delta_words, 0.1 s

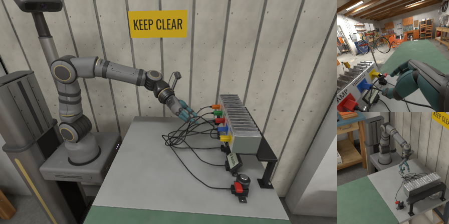R 85 333 532, 82 57 -9, -10 0 -99, 23, tips 13 15 104, 14 65 105, 5 37 62. Base. Camera 536, -1 50 87, 100 2 0

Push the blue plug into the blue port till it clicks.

R left 33 up 34 away 4 tipaway 1 ccw 1 tipleft 12 open 19t500487501i499511500m500500500
